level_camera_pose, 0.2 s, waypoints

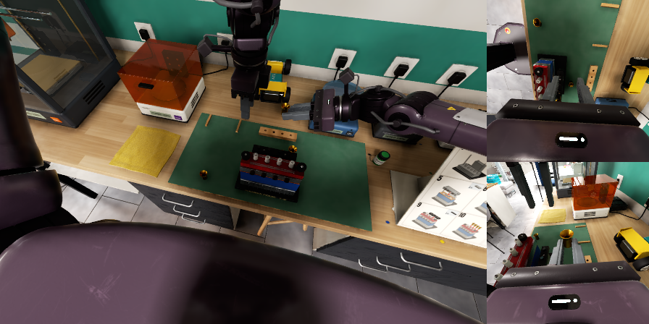R 123 403 400, -91 35 23, 25 0 97, 15. L 10 356 371, -1 100 0, 25 0 97, 35. Base. Camera 1355, 0 86 51, 100 0 0
R531601350409535523525500597015 L503589343499600500525500597035 B500500500

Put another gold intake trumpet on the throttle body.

R530601350409533524525500597000 L515585347500600500525500597035
